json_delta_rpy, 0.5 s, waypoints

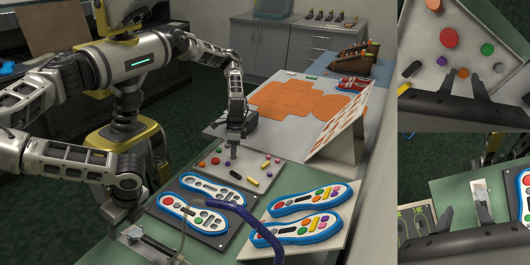R 326 -306 926, -29 -3 -96, -8 100 0, 50. L 304 268 829, 0 0 -100, -46 89 0, 37. Base. Camera 806 -603 1512, -53 68 -51, 79 61 -1

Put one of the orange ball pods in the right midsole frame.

{"right": {"position": {"x": -0.1, "y": 0.1, "z": 0.2}}, "left": {"position": {"x": 0.1, "y": -0.1, "z": -4.7}, "rotation": {"roll": 0.0, "pitch": -0.1, "yaw": 0.0}, "grip": 0.18}, "base": {"forward": -0.1, "left": 0.0, "turn_left": 0.0}}
